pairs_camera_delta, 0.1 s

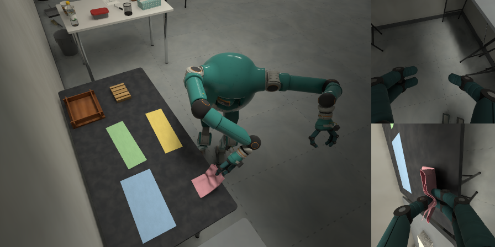R 170 254 1170, -66 69 28, 58 24 78, 0, tips 0 -8 147, 12 4 147, -12 4 148. L 690 113 1161, 7 96 29, -98 12 -15, 56, tips 0 37 134, 12 -36 136, -12 -36 136. Base. Camera 1136, 4 -62 -78

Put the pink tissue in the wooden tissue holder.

R: position x=-14 y=-20 z=-30 rotation rx=+0.4 ry=+3.8 rz=+1.5 thumb thumb_x=+0 thumb_y=+16 thumb_z=-8 index index_x=+0 index_y=-11 index_z=-5 middle middle_x=+0 middle_y=-14 middle_z=-7 | L: thumb thumb_x=+0 thumb_y=+1 thumb_z=+0 index index_x=+0 index_y=+0 index_z=-1 middle middle_x=+0 middle_y=+0 middle_z=+0 | base forward=+0 left=+0 turn_left=+0.0
